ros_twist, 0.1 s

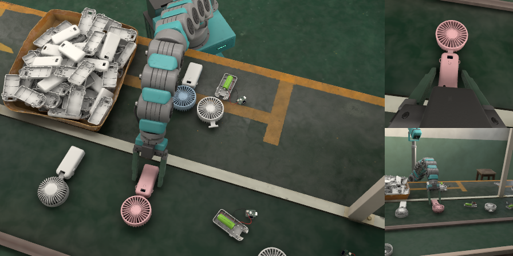R 681 -445 767, 41 -38 -83, -67 -74 0, 66. Camera 1127 -519 1922, -41 20 -89, 46 89 -1

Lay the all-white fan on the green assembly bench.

twist: {linear: {x: -0.005, y: 0.010, z: 0.033}, angular: {x: 0.00, y: 0.00, z: 0.00}}
gripper: {position: 0.066}
